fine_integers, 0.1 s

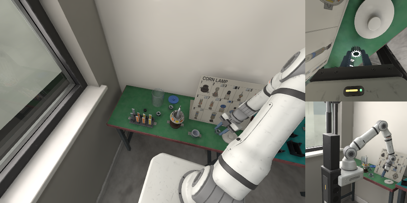R 438 -126 803, -22 27 -94, -78 -63 0, 32. Base. Camera -6 172 1547, 58 18 -80, 30 -95 0
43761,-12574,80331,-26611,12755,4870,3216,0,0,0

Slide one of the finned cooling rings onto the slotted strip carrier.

44265,-10635,85078,-26604,12746,4915,0,4,0,-1
